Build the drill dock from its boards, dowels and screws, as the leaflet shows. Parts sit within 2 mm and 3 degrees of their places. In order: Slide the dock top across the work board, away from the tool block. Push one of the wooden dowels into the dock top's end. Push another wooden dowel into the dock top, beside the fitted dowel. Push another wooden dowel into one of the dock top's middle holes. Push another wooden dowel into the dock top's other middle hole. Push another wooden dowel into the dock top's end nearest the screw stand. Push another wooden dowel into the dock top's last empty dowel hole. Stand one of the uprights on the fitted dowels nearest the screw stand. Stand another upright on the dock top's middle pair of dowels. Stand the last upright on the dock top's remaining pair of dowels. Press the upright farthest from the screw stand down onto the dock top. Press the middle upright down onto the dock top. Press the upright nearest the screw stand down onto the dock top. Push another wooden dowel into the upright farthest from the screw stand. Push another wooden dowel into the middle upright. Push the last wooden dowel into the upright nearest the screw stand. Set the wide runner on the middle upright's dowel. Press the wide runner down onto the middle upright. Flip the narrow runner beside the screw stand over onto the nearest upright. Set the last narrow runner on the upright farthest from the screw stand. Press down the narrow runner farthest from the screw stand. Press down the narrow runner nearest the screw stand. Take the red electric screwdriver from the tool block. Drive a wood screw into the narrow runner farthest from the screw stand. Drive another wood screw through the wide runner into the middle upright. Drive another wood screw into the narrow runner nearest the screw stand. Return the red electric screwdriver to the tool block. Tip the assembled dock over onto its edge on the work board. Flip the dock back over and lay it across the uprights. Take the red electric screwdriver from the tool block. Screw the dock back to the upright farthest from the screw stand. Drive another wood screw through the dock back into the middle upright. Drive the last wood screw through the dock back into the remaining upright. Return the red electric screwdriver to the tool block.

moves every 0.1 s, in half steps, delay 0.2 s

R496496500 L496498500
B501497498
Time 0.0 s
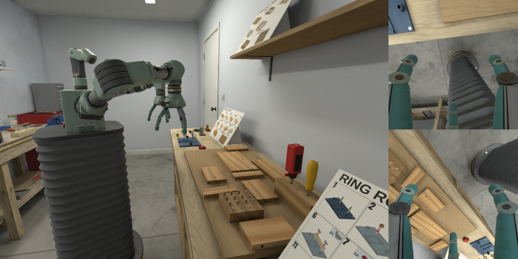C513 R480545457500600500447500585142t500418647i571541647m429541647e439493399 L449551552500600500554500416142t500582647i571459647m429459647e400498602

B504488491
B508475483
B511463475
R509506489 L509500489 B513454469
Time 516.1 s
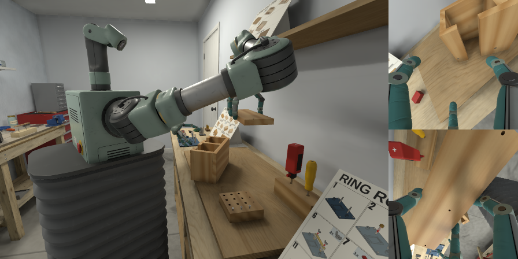C513 R544526424500600500400500500093t500430645i537528647m461528647e541489357 L496579530578562488486498401138t500577647i566462647m434461647e381538551

R470490560512510553500 L487422465452482500500t500492501i488507502m512507502
R458488583517514573500 L482390449432474501500t500502499i503499498m497498498
R449486599522516588500t500527501i497480497m501483498 L481368436418468502500t500493501i491505501m509505501
R446486606523516596500 L479362432413468504500t500504499i507496498m493496498
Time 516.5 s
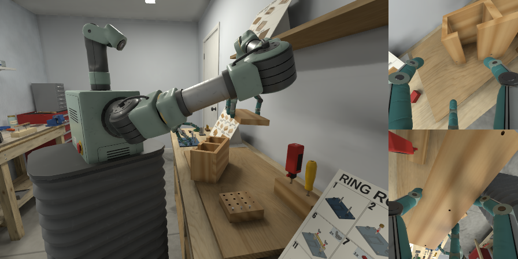C513 R542525428488599503401488502094t500430645i537528647m461528647e542491361 L495574528578561485491488401124t500572648i560465648m440465648e380537551

R442486608523516598500 L477366434415470506500
R442486608523518598500 L477370436419474506500i507496498
R440488608523518598500 L478378440423476506500m497498499
R440488608523518598500 L480384444427478509500e506474502
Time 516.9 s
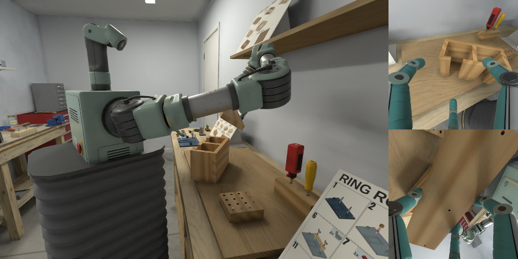C513 R533523445443580517419441506094t500430645i537528647m461528647e548503373 L492553518581553473508445417126t500572647i561465648m439465647e378533552

R438490608525518600500 L482384443427480511500
R436490608525518600500 L482382441425482511500
R436490608523518600500i498481498m500483499 L494396439431484511500
R434490605521518598500 L510420441441486510500
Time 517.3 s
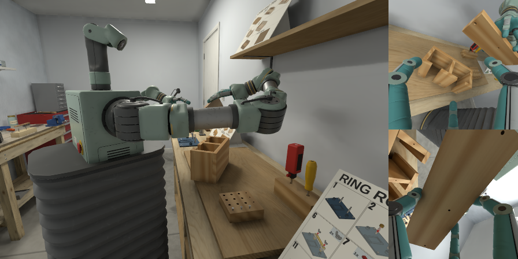C513 R523520464413538532461408501094t500430645i537528646m461527647e550522383 L489534509582544464521417448132t500574647i564463646m436463646e377529552

R441490592518516586500 L528454450460490505500
R453492573515514569500 L537484461
R471492544511510545500 L530498474
L517502485498500500500
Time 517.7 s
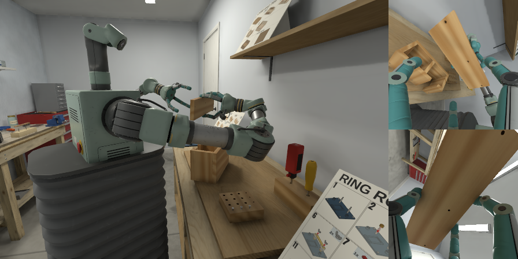C513 R513518482410485541512401490094t500429645i537528646m461527647e546546392 L490520499583536457530407481132t500574647i564463646m436463646e383527552

hold
hold
hold
hold
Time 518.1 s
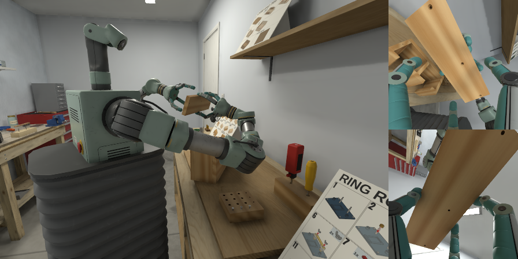C513 R510517488417466544530406484094t500429645i537528646m461527647e542556396 L494520497583534456530406485132t500574647i564463646m436463646e388527553

hold
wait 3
L513508491500498498500
L529520486498498496500
L540526481498498496500
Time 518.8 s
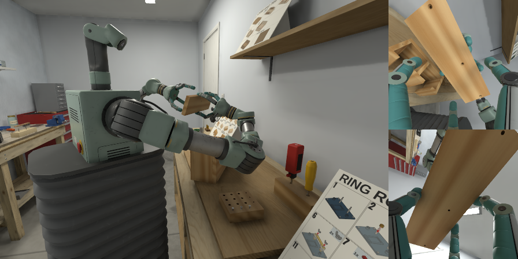C513 R510517488417466544530406484094t500429645i537528646m461527647e542556396 L494520497583534456530406485132t500574647i564463646m436463646e388527553

L544522479
L540516479
L536512479
R498496496 L523508484
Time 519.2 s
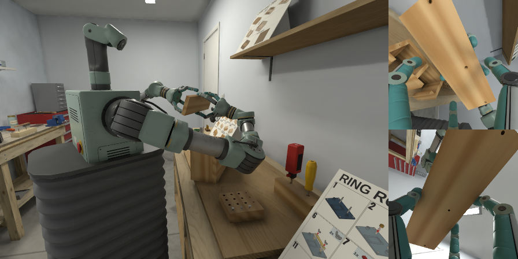C513 R510517488417466544530406484094t500429645i537528646m461527647e542556396 L499523494584532457529405486132t500574647i564463646m436463646e393530552

hold
hold
hold
hold
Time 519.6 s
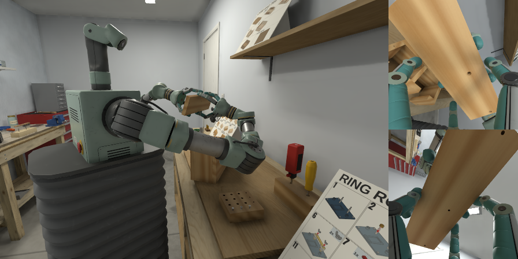C513 R510517488417466544530406484094t500429645i537528646m461527647e542556396 L504525492584532457528405486132t500574647i564463646m436463646e399532552

Lt500493500i495503500m505503500
hold
Lt500495500i495503500m505503500
Lt500502500i495503500m505503500
Lt500503500i495503500m505503500
Li495503500m505503500
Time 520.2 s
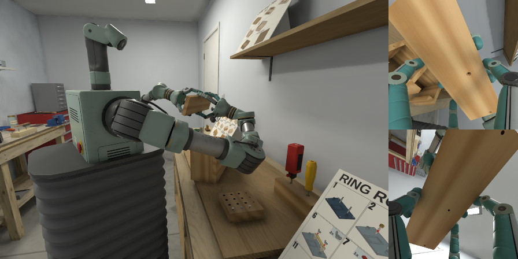C513 R510517488417466544530406484094t500429645i537527646m461527647e542556396 L504525492584532457528405486121t500569647i559466646m441466646e399532552

Li495503500m505503500
Li495503500m505503500
Li499500500m505503500
Li501500500m505503500
Lm505504500
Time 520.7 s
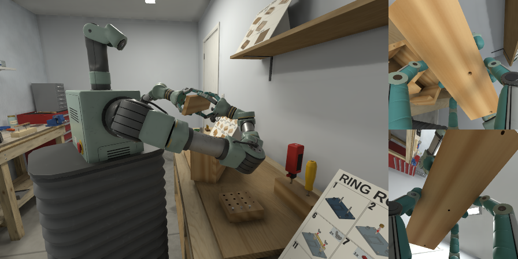C513 R510517487417466544530406484094t500429645i537527646m461527647e542556396 L504525492584532457529405486112t500572647i552469646m449469646e399532552

R496498498
Lm505504500
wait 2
Lm504505500
Lm500502500
Lt500486501i490506501m509507501
Lt500479501i481512500m518513499
Lt500474500i474516497m525518496
Li480516497
Li489517498m514519496
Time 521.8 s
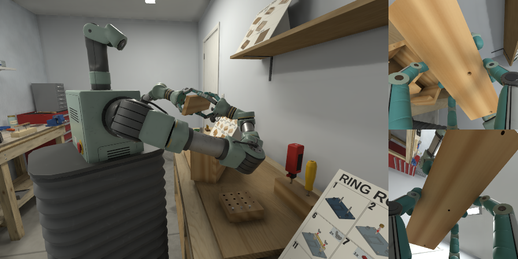C513 R510517488417466544530406484094t500429645i537527646m461527647e542556396 L504525492584532457528405485102t500569647i547469647m457470647e399532552

Li495517499m508520498
Li496518499m507521498
hold
Li496518498m505522497
Rt500522502i496489499m503492499
Rt500507501i499496500m500496500 Li498518498m504522497
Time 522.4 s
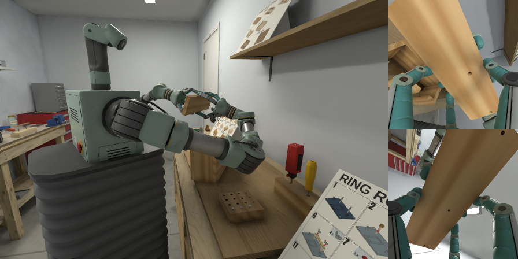C513 R510517488417466544530406484094t500429645i536528646m461527647e542556396 L504525492584532457529405485092t500570646i538472647m465472646e399532552

Rt500499500i501500500m499500500
Rt500497500i503500500m498500500 Li488513498m513515496
Rt500497500i504500500m497501500
Rt500497499i505501500m495501500
R498498498t500495500i520507500m482507499 Li490515498m511518497
Rt500491501i526510500m477509499
Rt500495503i525510500m477510499
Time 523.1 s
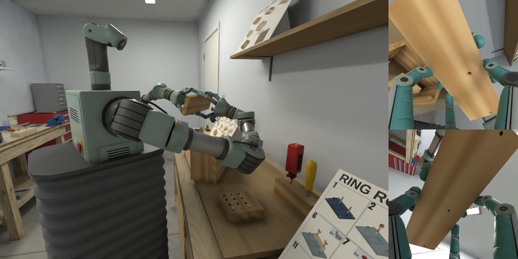C513 R510517488417466544530406484101t500425644i540530646m458529647e542556396 L504525492584532457529405486090t500568646i536470646m467470646e399532552

Rt500497501i514505499
Rt500501501 Li492516498m509519497
Rt500502500m499500500
hold
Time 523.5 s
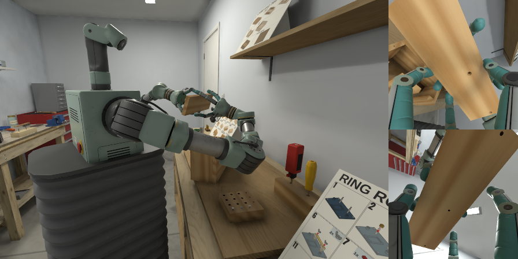C513 R510517488417466544530406484142t500417646i568541647m432540647e542556396 L504525492584532457529405486090t500569646i536471646m467470646e399532552

Rt500502500
R502498494
R521508485
R546516473
R563524458498500496500 Lm508520497
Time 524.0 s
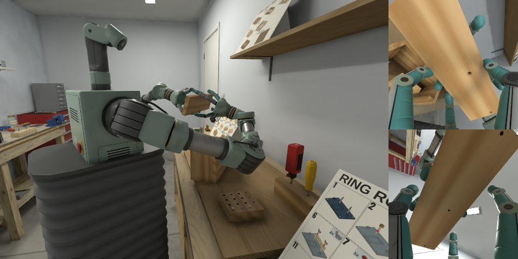C513 R510517488417466544530406484142t500420646i569540646m431540647e542556396 L504525492584532457529405486090t500569646i536471646m467470646e399532552

R566526447495500488500
R553524428484500469500
R535522410472500446500 L500498496498496504500
R520516393461500425500 L507506492480484521500i493517498m508521497e524488498
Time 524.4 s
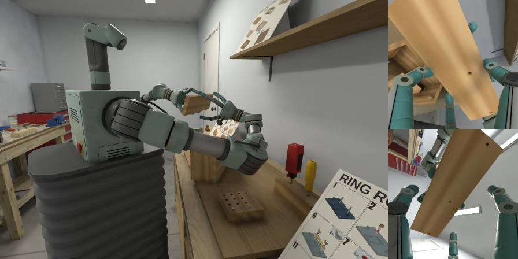C513 R518520482416468544528405485142t500420646i569540646m431540647e543555391 L504525492584532457529405486090t500569646i536471646m467471646e399532552

R511516380456500413500 L517516489463468541500e548480496
R507516376453500408500 L525526486446454558500e571478491
R505518376453500406500 L531532486437446568500e581474488
R503518378451498404500 L533534486435442567500
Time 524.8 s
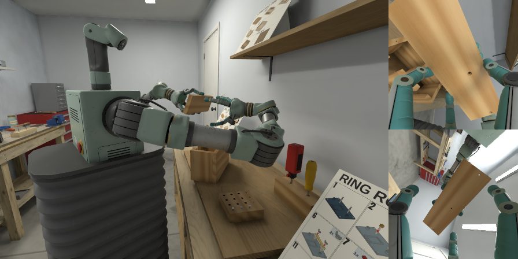C513 R523525467412506547495400503142t500420646i569540646m431540647e549540376 L505527492584536460538408495090t500569646i536471647m467471646e401530552

R501518380451498404500 L531532488437440566500
R499518380451498404500 L529530488441440564500
R499520380451500404500 L527530490443440560500
R499520382451500404500 L525528490448440556500
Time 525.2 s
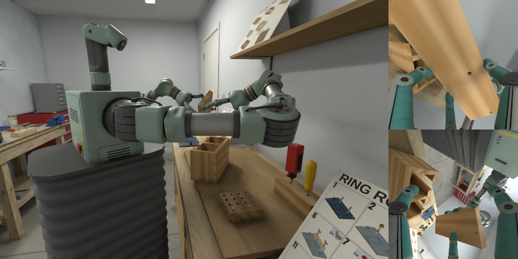C513 R524530447429560537447420528142t500420646i569540646m431540647e549521362 L511533490577555469563433540090t500569646i536471647m467471646e414526549

R498522386453500406500 L525528490452440553500
R497518402460500419500 L525526490458440549500
R496514421469500436500 L525524492463440545500i494517498m507521497
R498508452479500458500 L525524490467436546500
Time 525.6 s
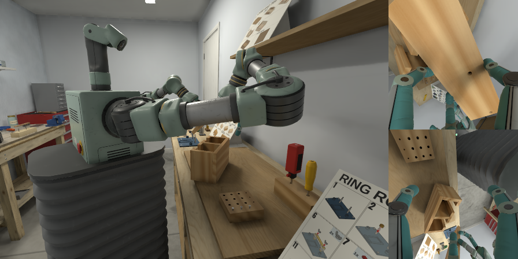C513 R525535427471594515417467544142t500420646i569540646m431540647e545506354 L515539488566571474560472575090t500569645i536471647m467471646e426523545

L525526490467430546500
L527528490469426546500
L527530490471422546500
L529530490475418544500
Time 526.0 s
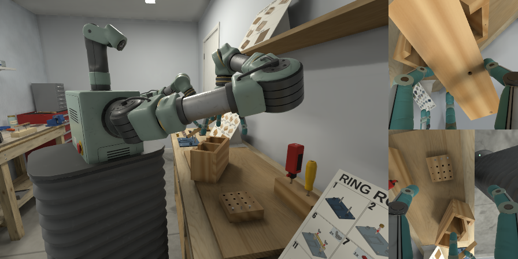C513 R526538417499600501412499547142t500420646i569540646m431540647e543500352 L519544487553582479533503594090t500570645i536472647m467472646e436521539

L527530488479416543500
R494496500 L527528488483412541500m506521497
L527530488487412541500
L529530490489408539500
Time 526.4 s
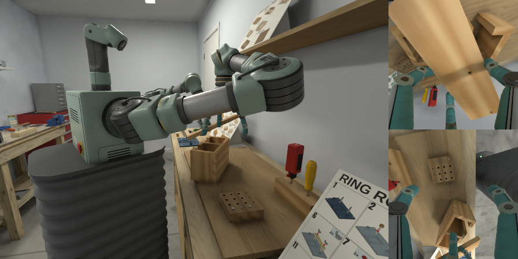C513 R526538417500600500412500547142t500420646i569540646m431540647e543499352 L524550485538591486486520597090t500570645i536472647m467472646e447518532

L529532490493408538500
L529536490495408538500i496516498m506520497
L527540490495412536500
L521546491498428530500
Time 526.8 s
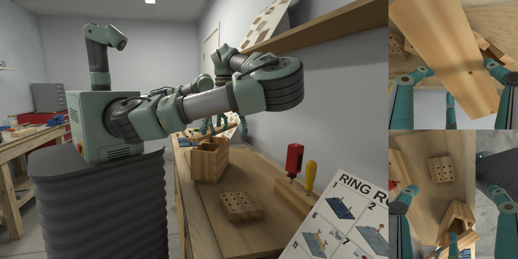C513 R526538417500600500412500547142t500420646i569540646m431540647e543499352 L528555484521598495437517576090t500570645i536472647m466473646e457516521

L512546495499450520500
L504534496499474510500
L498518500500488504500
hold
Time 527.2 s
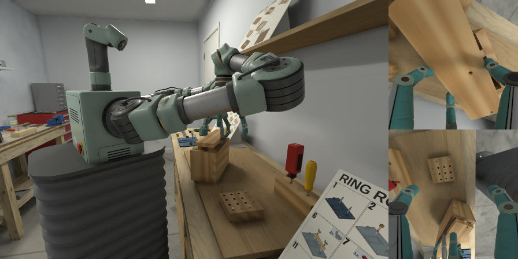C513 R526538416500600500412500547142t500420646i569540646m431540647e543499352 L532563482504600498409504542090t500570645i536473647m466473646e466516510

hold
hold
hold
hold
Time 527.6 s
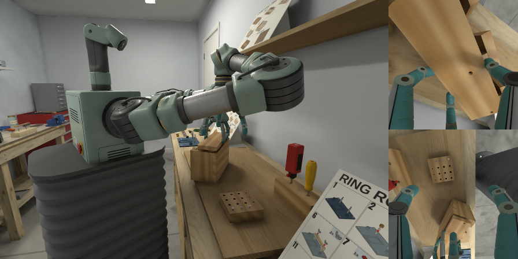C513 R526538417500600500412500547142t500420646i569540646m431540647e543499352 L532566482502600498407503537090t500570645i536473647m466473646e466518509

hold
R494498504 L494494502
Li497516498m505521497
hold
hold
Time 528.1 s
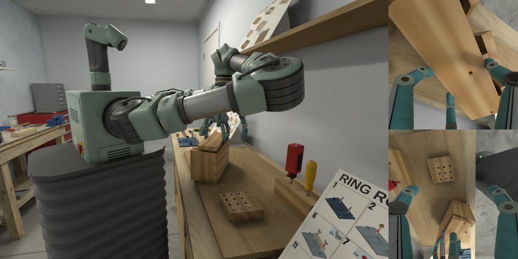C513 R526538417500600500412500547142t500420646i569540646m431540647e543499352 L533566482502600498407503537090t500570645i536473647m466473646e466518509

hold
Rt500505500i496497500m504498500 L500502498502502500500
Rt500512500i489494500m510494500 L502510496
Rt500512500i490494500m510494500 L502516496
Rt500509500i490494500m510494500 L500516498i498516498
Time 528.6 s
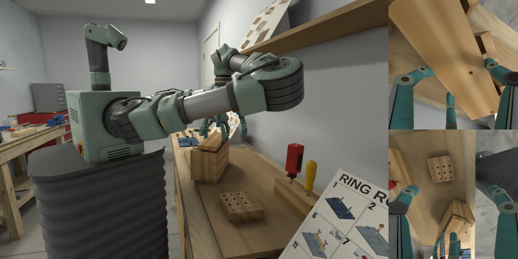C513 R526538417500600500412500547141t500422646i568539647m432540647e543499353 L532566482502600499407503537090t500571645i536473647m466473646e466518510

Rt500505500i490494500m510494500
Rt500504500i490494500m510494500
Rt500505500i490494500m510494500
Rt500507500i490494500m510494500
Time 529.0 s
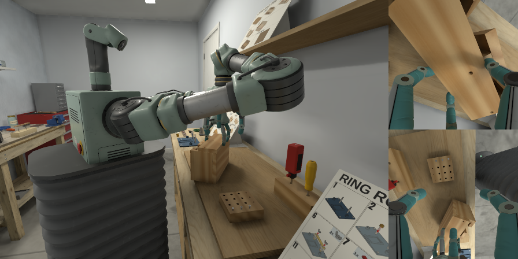C513 R526538417500600500412500547112t500435647i554531647m445532647e543499353 L533568482502600499407502538090t500571645i536473647m466473646e467520509

Rt500508500i491495500m509495500
Rt500509500i496497500m504498500
Rt500509500i497498500m503498500
Rt500509500 Li499516498m504521497
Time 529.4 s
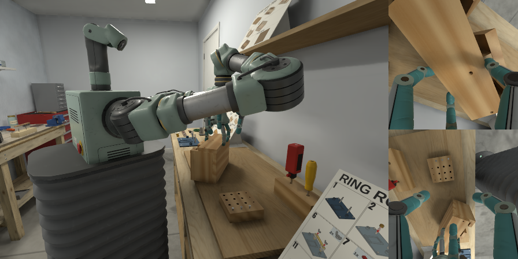C513 R526538417500600500412500547088t500443647i542524647m457525647e543499353 L533568482502600499407502538090t500571645i536473646m466473646e467519508

Rt500501500i493496499m507496499
Rt500503500i499500500m501499500 L496496500
Ri501501500 L496492500
hold
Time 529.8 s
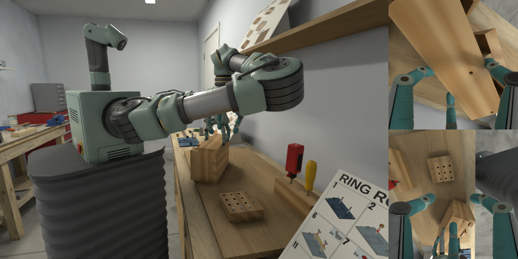C513 R526538417500600500412500547075t500452647i538522647m461523647e543499353 L533568482502600499407502538090t500571645i536473646m466473646e467519508

L496494498
L496496498
L496500498
L496502500
hold
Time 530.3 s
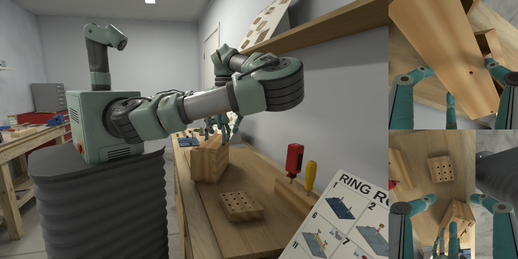C513 R526538417500600500412500547075t500454647i539523647m461522647e543499353 L533568482502600499407502538090t500571645i536473646m466473646e467519508

Li500517499
hold
hold
R514498501500484500500 Lt500482502i498509499m504512498
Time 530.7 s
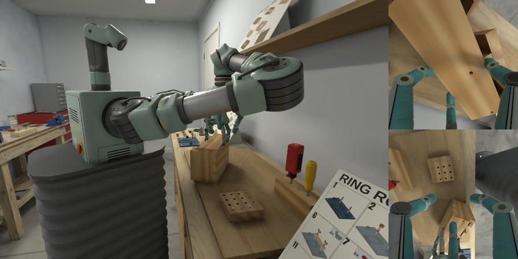C513 R526538417500600500412500547075t500454647i539523646m461522647e543499353 L533568482502600500407502538090t500571645i536473647m466473646e467519508

R534500500500468500500 Lt500496501i500502500m501503500
R572502503500438500500 Lt500501500i501499500m499500500
R600506503500414500500 Lt500502500i502499500m497499500
R622506505500398500500 Lt500503500i504499500m496499500
R628508503500392498500 Lt500503500i507498500m493498500
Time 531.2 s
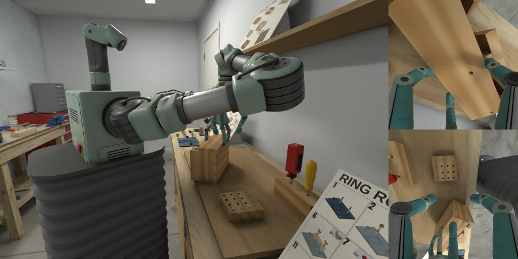C513 R530538417499600500406499534075t500454647i539523646m461522647e543499351 L533568482502600499407502538092t500573645i536472646m466472646e467520508

R626506503502392498500 Lt500506500i521493500m477491500
R622508503502394498500 Lt500507501i525491500m473490500
R616506502502400498500 Lt500504502m479493500
R610506504500404496500 L496494500t500498501i509497499m490498499
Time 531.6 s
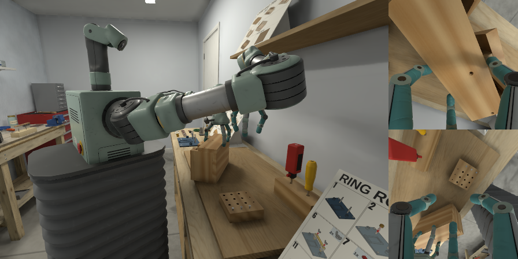C513 R551540417499600500403499478075t500454647i539523646m461522647e542498350 L533569482502600499407502538109t500578645i546469647m456468647e467520508

R604504504500410496500 L496480500t500494501m497501500
R602504503500412496500 L496462500t500494500m499501500
R604504504500410498500 L494448500t500496500
R606506504500406498500 L494446500
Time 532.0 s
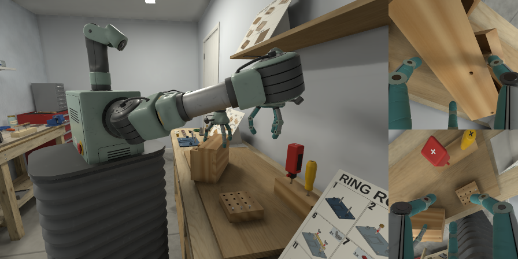C513 R569541418499600500428499431075t500454647i539523646m461522647e542496354 L533568482502600499407502538136t500579646i564462647m436462646e467519509

R600514503500412498500 L494460500
R584522502500424498500
R554520500500450498500
R526510500
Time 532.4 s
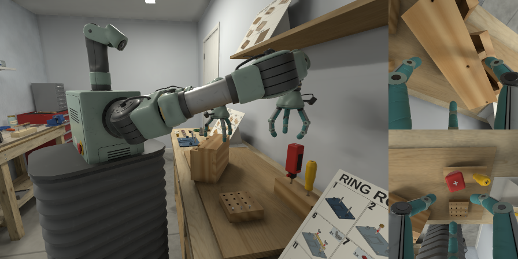C513 R587543418499600500470499405075t500454647i539523646m461522647e544494363 L533561482502600499407502538133t500575646i564462646m435463646e467514508

hold
hold
hold
hold
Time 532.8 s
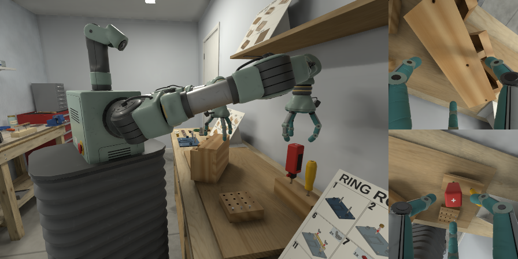C513 R594546418499600500491499400075t500454647i539523646m461522647e545495367 L533560482502600499407502538133t500575646i564462646m435463646e467513508

hold
hold
L496500500
hold
hold
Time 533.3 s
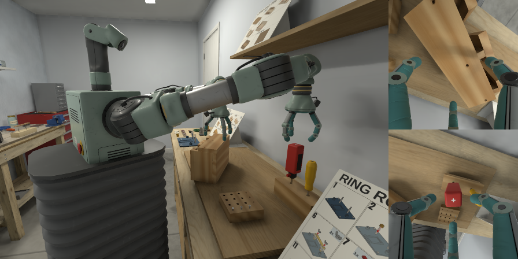C513 R594546418500600500491500400075t500454647i539523646m461522647e545495367 L533560482502600499407502538133t500575646i564462646m435463646e467513508

L496498502
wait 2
R496510502502478500500
R496526504502458500500
R496550504500450498500
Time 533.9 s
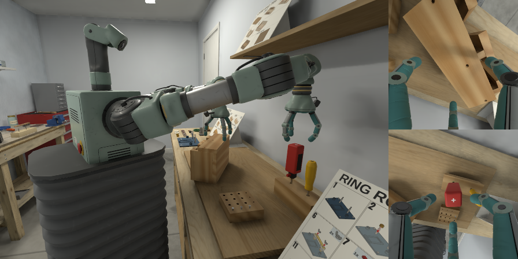C513 R594546418500600500491500400075t500454647i539523646m461522647e545495367 L533560482502600499407502538133t500575646i564462646m435463646e467514508

R498568504500456498500
R498590502
R498602502
R496606500
